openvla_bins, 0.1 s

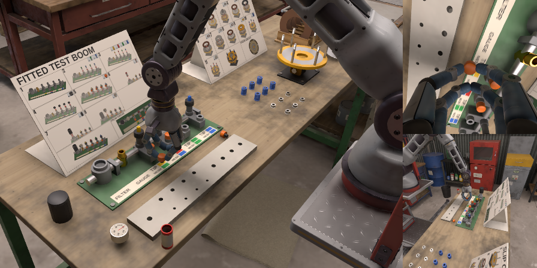R -103 48 1081, -3 80 60, -95 -21 22, 17, tips 19 -16 146, 18 17 146, -18 7 142, -18 -5 142. Base. Camera 1576, 3 -79 -61

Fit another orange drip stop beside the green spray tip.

134 117 136 126 161 152 3 128 128 128 128 128 128 128 128 128 128 128 128 128 128 128
